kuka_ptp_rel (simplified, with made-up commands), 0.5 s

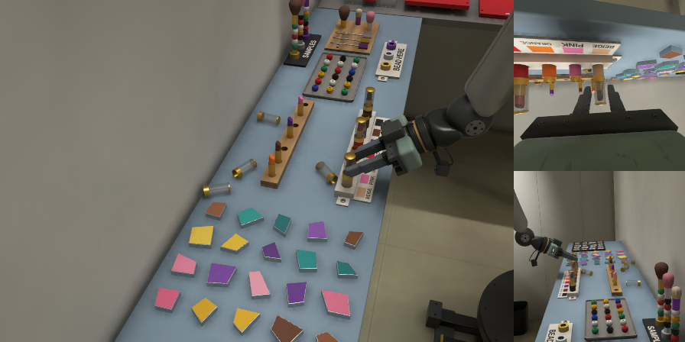R joints -35 39 -8 125 13 -43 2, 586 236 70, 84 23 -50, -26 97 0, 30. Torso joints 495. Base. Camera 500 1000 689, 26 -72 -64, -95 -32 -3

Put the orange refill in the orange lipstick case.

PTP_REL {A1 1.85, A2 -6.20, A3 -1.59, A4 -10.61, A5 -0.22, A6 24.74, A7 -3.56}
